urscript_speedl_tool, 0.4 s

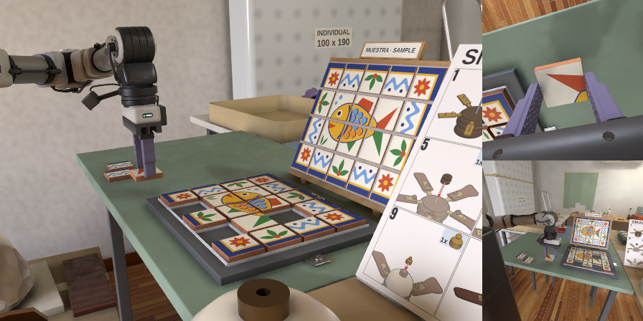R -191 231 828, 0 100 0, -43 0 90, 51. Base. Camera 285, -1 26 96, 100 4 0

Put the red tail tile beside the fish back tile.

speedl(in_tool([-0.100, -0.202, -0.018, 0.00, 0.00, -1.16]), a=5)
rq_move(150)
set_base([0.000, 0.000, 0.000])
